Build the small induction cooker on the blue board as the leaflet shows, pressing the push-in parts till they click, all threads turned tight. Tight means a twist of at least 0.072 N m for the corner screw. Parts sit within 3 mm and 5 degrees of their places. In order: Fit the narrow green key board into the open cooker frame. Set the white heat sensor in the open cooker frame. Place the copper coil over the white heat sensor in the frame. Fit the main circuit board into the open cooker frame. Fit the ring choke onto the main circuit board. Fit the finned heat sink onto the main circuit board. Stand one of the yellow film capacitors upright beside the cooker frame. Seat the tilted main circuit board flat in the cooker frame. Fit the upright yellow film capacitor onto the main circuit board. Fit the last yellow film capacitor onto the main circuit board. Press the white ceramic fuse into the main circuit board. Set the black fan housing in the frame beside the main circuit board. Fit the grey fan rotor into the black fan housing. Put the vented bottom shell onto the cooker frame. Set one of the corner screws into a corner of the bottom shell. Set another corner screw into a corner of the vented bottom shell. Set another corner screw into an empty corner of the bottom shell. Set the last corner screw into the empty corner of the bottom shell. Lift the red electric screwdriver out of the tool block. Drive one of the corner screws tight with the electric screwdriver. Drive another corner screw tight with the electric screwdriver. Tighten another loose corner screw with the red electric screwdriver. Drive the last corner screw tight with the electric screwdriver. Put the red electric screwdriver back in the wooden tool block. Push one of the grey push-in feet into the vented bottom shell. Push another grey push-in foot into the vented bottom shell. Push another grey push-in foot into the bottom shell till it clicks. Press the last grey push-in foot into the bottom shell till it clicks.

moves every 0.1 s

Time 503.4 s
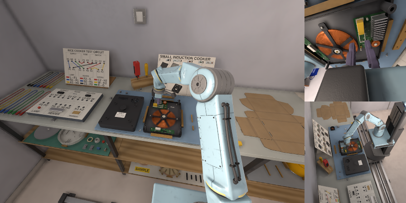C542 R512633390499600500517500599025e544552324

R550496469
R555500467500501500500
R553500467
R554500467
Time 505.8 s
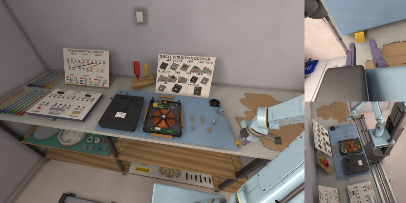C542 R617644327500600501522499597031e588533279

R498514501499502500500
R498516501
R499512500500501500469
R500507502
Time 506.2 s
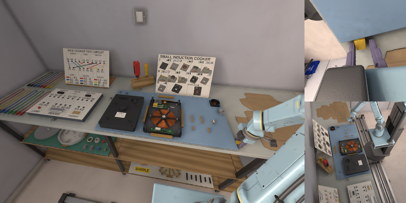C542 R616650327500600500524500597027e591535283

R501502502
hold
R500500501
hold
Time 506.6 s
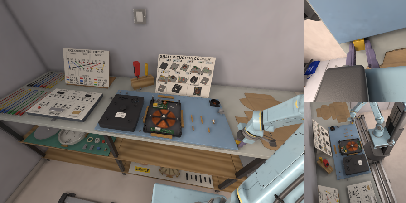C542 R617651328500600500524500597021e591536284

R500500500
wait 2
R500489500
R499477502500498500500
R495473508501490500500
